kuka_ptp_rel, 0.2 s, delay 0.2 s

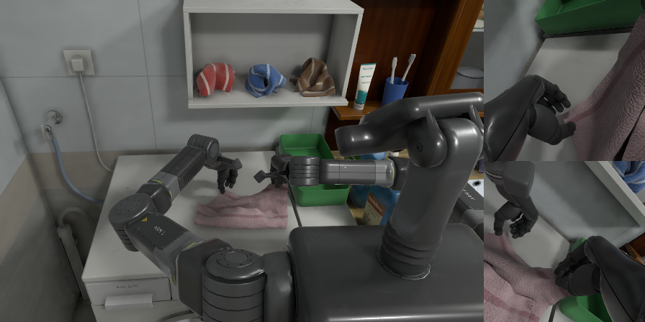R joints 84 10 -89 98 28 -84 82, 529 77 121, 30 1 -95, 94 15 30, 0, tips 14 39 125, 23 51 126, 4 50 126, -13 47 122, -28 49 109. L joints 69 40 -66 74 74 -58 -6, 612 222 35, -3 2 -100, -82 57 4, 24, tips 14 -27 124, 21 -66 126, 4 -66 125, -12 -67 121, -28 -69 110. Torso joints 293. Base. Camera -301 249 786, 81 -7 -58, -6 -100 3

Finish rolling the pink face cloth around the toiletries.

L: PTP_REL {A1 0.14, A2 0.11, A3 -0.62, A4 0.04, A5 0.22, A6 0.46, A7 0.12}
L: GRIP(24.8)
